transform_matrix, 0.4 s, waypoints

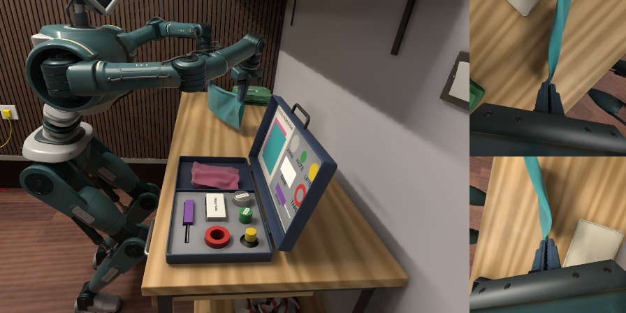R 547 54 160, -8 26 -96, 87 48 6, 3. L 439 253 161, 19 -19 -96, -88 -48 -8, 3. Base. Camera 375 -997 474, 14 87 -47, 99 -11 8
right matrix: -0.478 0.874 -0.080 0.547 0.838 0.482 0.257 0.054 0.263 0.056 -0.963 0.160; gripper: 0.003
left matrix: 0.443 -0.876 0.192 0.439 -0.858 -0.476 -0.193 0.253 0.260 -0.079 -0.962 0.161; gripper: 0.003
base: 0.000 0.000 0.000

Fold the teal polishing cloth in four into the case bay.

right matrix: -0.705 0.705 -0.070 0.589 0.658 0.689 0.304 -0.021 0.263 0.168 -0.950 0.160; gripper: 0.000
left matrix: 0.636 -0.708 0.307 0.436 -0.724 -0.685 -0.081 0.142 0.268 -0.170 -0.948 0.161; gripper: 0.000
